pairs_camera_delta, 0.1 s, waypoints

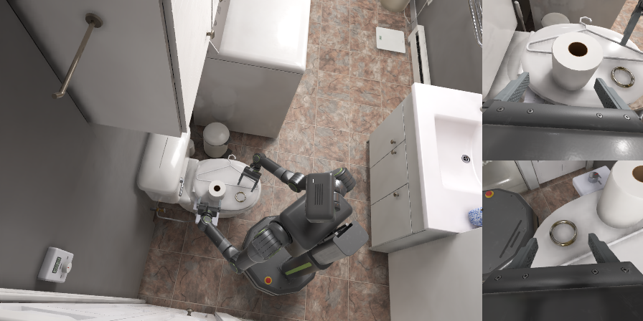R 28 165 2066, -40 85 33, -88 -46 12, 85. L -187 242 1980, 6 -51 86, 99 17 3, 110. Camera 2459, 9 -40 -91

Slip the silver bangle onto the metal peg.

R: position x=-11 y=+13 z=+4 | L: position x=+9 y=-5 z=+14 rotation rx=+0.0 ry=+0.0 rz=+0.0
